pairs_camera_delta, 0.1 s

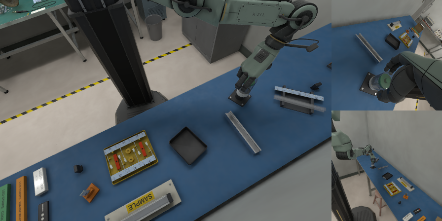R 368 -129 661, 19 31 93, -77 64 -6, 65, tips 20 14 149, 30 98 150, 8 98 150, -14 48 80. Camera 689, -9 -47 -88

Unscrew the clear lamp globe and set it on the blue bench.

position x=+2 y=+0 z=+0 grip=-9 thumb thumb_x=+0 thumb_y=+5 thumb_z=+0 index index_x=+0 index_y=-5 index_z=+0 middle middle_x=+0 middle_y=-5 middle_z=+0 ring ring_x=+0 ring_y=+0 ring_z=+0
